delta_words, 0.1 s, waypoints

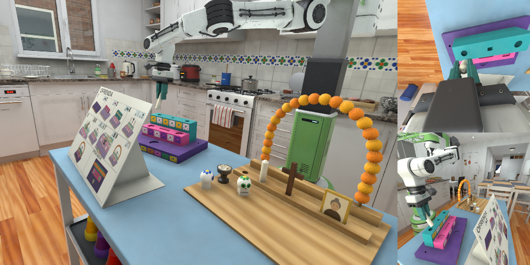R -172 163 1049, -6 100 -7, 83 1 -55, 19. Base. Camera 375, 2 30 95, 100 -6 0

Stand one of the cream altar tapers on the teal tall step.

R left 2 down 2 near 2 tipaway 3 tipright 2 close 19 B500500500
